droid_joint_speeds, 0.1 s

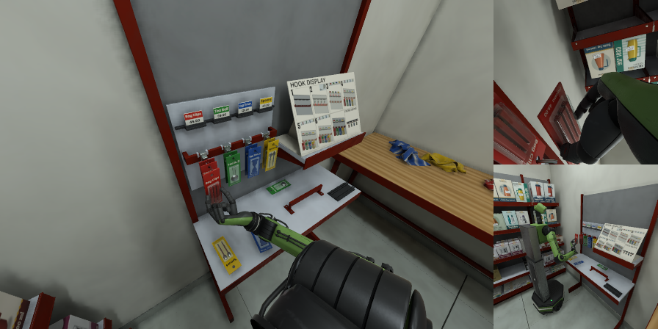R joints -20 37 109 48 -73, 445 -244 318, 75 -6 66, 4 100 5, 26, tips 15 18 124, 15 73 125, 6 45 63, -10 43 56. Torso joints 745. Base. Head -44 38. Camera 112 -61 733, 56 -55 -62, -70 -71 0

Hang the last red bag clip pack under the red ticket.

[0.17, -0.09, -0.29, 0.14, -0.32, 0.89, 0.000, 0.000, 0.000, 0.000, 0.000, 0.000, 0.000, 0.000, 0.000, 0.000, 0.000, 0.000, -0.015, 0.000, 0.000, 0.00, 0.00, 0.00]
